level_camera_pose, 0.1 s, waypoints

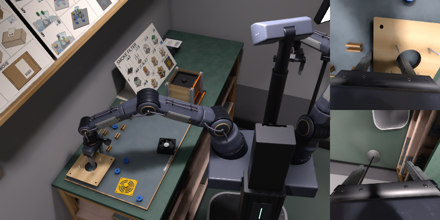R 510 1071 1320, 0 100 0, -99 0 15, 110. L -414 1322 1045, 0 100 0, -40 0 -92, 68. Base. Camera 1345, -5 70 71, 100 7 0
R627768580500600500401500515110 L396830511500600500460500408068 B500500500

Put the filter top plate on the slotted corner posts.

L396830511500600500460500408028 B500500499
